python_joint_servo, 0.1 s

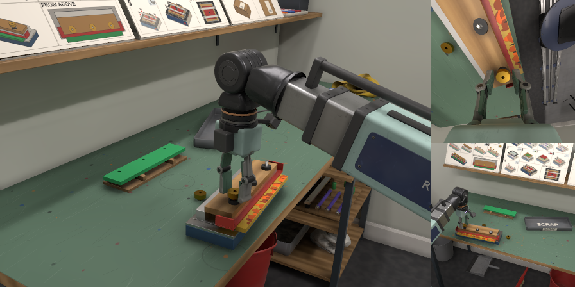R joints 9 105 40 40 0 -105 -84, 566 -85 95, 0 0 -100, -96 26 0, 37. Torso joints 495. Base. Camera 235 565 469, 47 -81 -36, -86 -51 3
arm.servo_j([0.163, 1.826, 0.040, 0.040, 0.001, -1.826, -1.465])
arm.gripper.move(0.037)
torso.move(0.495)
base.move(0.000, 0.000, 0.000)

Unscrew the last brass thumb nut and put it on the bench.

arm.servo_j([0.163, 1.826, 0.040, 0.040, 0.001, -1.826, -0.811])
